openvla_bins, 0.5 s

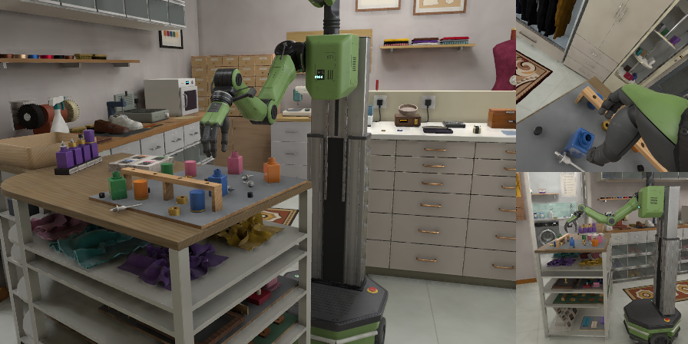R -116 -63 1264, 0 97 24, -37 23 -90, 62, tips 15 9 124, 24 85 125, 6 86 125, -10 40 66. Base. Camera 1260, -2 -97 -24

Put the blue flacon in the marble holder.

126 149 132 127 130 128 164 128 128 128 128 128 128 128 128 128 128 128 128 128 128 128
